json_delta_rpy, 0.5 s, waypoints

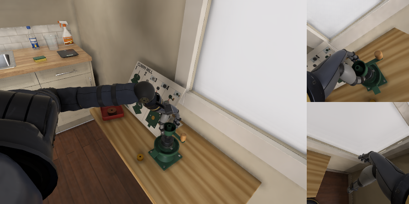R 547 18 549, 0 0 -100, 100 0 0, 96, tips 15 -12 123, 21 106 124, 4 106 125, -13 107 122, -28 104 102. L 442 432 185, 4 -11 -99, -95 -30 0, 51, tips 15 -13 125, 24 -78 125, 7 -79 125, -10 -42 56, -22 -42 51. Camera 195 12 661, 30 75 -59, 94 -34 5

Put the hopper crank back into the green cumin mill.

{"right": {"position": {"x": -0.2, "y": -0.1, "z": 0.1}}, "left": {"position": {"x": -0.1, "y": -0.2, "z": -24.6}, "rotation": {"roll": -0.1, "pitch": -0.1, "yaw": 0.0}, "grip": 0.37, "thumb": {"thumb_x": 2.1, "thumb_y": -23.8, "thumb_z": -4.0}, "index": {"index_x": -1.4, "index_y": 12.4, "index_z": -1.9}, "middle": {"middle_x": -0.3, "middle_y": 12.6, "middle_z": -2.8}, "ring": {"ring_x": -0.5, "ring_y": 0.5, "ring_z": 0.6}, "little": {"little_x": 0.4, "little_y": 0.0, "little_z": -0.1}}}
